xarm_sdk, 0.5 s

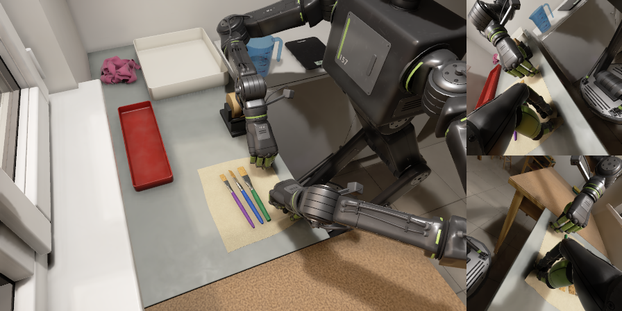R 345 37 15, 1 -1 -100, 5 100 -1, 0, tips 15 36 125, 24 50 126, 7 48 126, -10 41 66, -21 39 60. L 348 200 15, 0 0 -100, -3 100 0, 9, tips 15 -24 125, 24 -47 124, 6 -49 126, -10 -40 66, -21 -39 59. Base. Camera 638 548 743, -23 -60 -77, -94 35 1
right.set_servo_cartesian([345.3, 36.9, 15.4, -179.4, 0.4, 177.1])
right.set_gripper_position(0)
right.move_thumb(14.8, 36.0, 125.0)
right.move_index(23.7, 50.3, 125.7)
right.move_middle(6.6, 47.9, 125.8)
right.move_ring(-9.5, 40.6, 66.1)
right.move_little(-20.9, 38.9, 59.7)
left.set_servo_cartesian([348.5, 199.9, 15.2, -179.8, -0.2, -178.5])
left.set_gripper_position(77)
left.move_thumb(14.8, -24.2, 124.6)
left.move_index(24.0, -46.9, 124.3)
left.move_middle(6.2, -48.8, 125.6)
left.move_ring(-10.0, -39.9, 66.0)
left.move_little(-21.1, -39.3, 59.4)
base.move(0.0, 0.0, 0.0)

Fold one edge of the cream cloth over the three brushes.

right.set_servo_cartesian([344.8, 36.1, 12.6, -179.1, 0.3, 177.1])
right.move_thumb(16.3, 53.6, 119.9)
right.move_index(21.2, 41.2, 122.2)
right.move_middle(5.7, 39.9, 122.0)
right.move_ring(-9.5, 40.6, 63.6)
right.move_little(-20.9, 38.9, 57.2)
left.set_servo_cartesian([347.7, 199.3, 13.0, -179.5, -0.3, -178.5])
left.set_gripper_position(0)
left.move_thumb(16.6, -46.6, 119.3)
left.move_index(20.8, -39.6, 122.2)
left.move_middle(5.2, -41.4, 121.1)
left.move_ring(-9.9, -39.9, 61.3)
left.move_little(-20.4, -40.4, 54.9)
base.move(-0.2, 0.2, 0.0)
